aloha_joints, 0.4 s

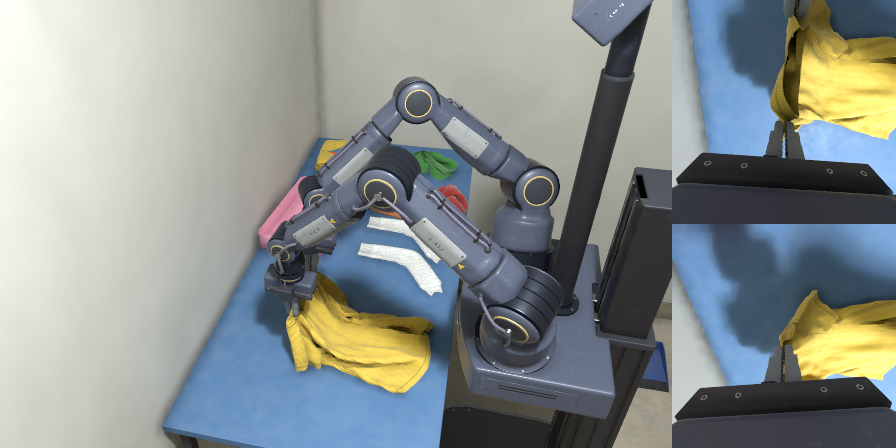R joints -18 58 -4 79 -19 45 120, 557 -38 160, 7 7 -100, -100 0 -7, 3. L joints -21 55 -21 83 3 42 -83, 558 107 159, 6 -9 -99, -100 0 -6, 4. Torso joints 591. Base. Camera 163 1032 1159, 23 -76 -60, -96 -27 -3
[-0.370, 0.968, -0.359, 1.449, 0.044, 0.735, -1.456, 0.03, -0.322, 1.012, -0.063, 1.383, -0.336, 0.786, 2.089, 0.02, 0.591, 0.000, 0.000, 0.000]

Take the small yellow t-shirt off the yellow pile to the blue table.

[-0.299, 1.111, -0.335, 1.269, 0.045, 0.740, -1.471, 0.01, -0.274, 1.161, -0.063, 1.192, -0.330, 0.801, 2.037, 0.01, 0.591, 0.000, 0.000, 0.000]
